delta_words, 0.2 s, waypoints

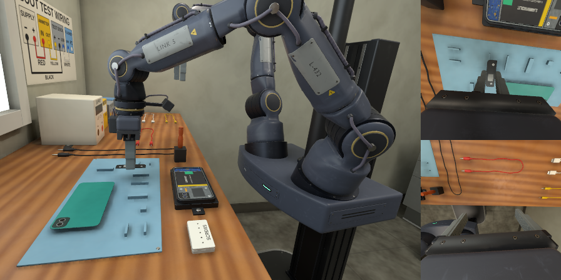R -122 15 943, 0 100 0, -32 0 95, 110. L -180 219 526, -1 100 0, 25 0 -97, 20. Camera 1085, 2 27 96, 100 -7 0

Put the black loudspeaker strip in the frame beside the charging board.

R right 0 tipaway 0 L right 51 up 4 away 15 cw 1 close 5
